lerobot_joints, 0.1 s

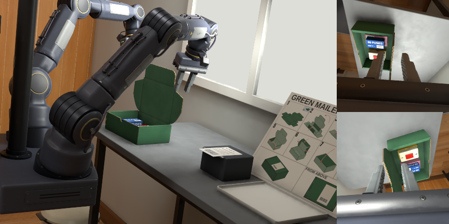R joints -22 45 11 56 -9 83 -53, 540 38 216, -4 31 -95, -99 8 7, 30. L joints 7 31 -16 55 8 95 -104, 526 356 219, 0 -34 -94, 99 10 -4, 31. Torso joints 424. Base. Camera -486 -1507 524, 53 82 -21, 85 -51 13
{"right_j1.pos": -21.6, "right_j2.pos": 45.3, "right_j3.pos": 11.3, "right_j4.pos": 55.9, "right_j5.pos": -8.9, "right_j6.pos": 82.5, "right_j7.pos": -53.2, "right_grip.pos": 28, "left_j1.pos": 7.2, "left_j2.pos": 30.5, "left_j3.pos": -15.6, "left_j4.pos": 55.4, "left_j5.pos": 7.9, "left_j6.pos": 94.7, "left_j7.pos": -103.8, "left_grip.pos": 28, "t1.pos": 424.4, "forward.pos": 0.0, "left.pos": 0.0, "turn_left.pos": 0.0}

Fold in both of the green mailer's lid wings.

{"right_j1.pos": -19.5, "right_j2.pos": 49.0, "right_j3.pos": 14.0, "right_j4.pos": 49.0, "right_j5.pos": -9.0, "right_j6.pos": 85.9, "right_j7.pos": -64.2, "right_grip.pos": 28, "left_j1.pos": 7.1, "left_j2.pos": 30.0, "left_j3.pos": -15.6, "left_j4.pos": 56.0, "left_j5.pos": 7.9, "left_j6.pos": 94.1, "left_j7.pos": -103.8, "left_grip.pos": 28, "t1.pos": 424.4, "forward.pos": 0.0, "left.pos": 0.0, "turn_left.pos": 0.0}
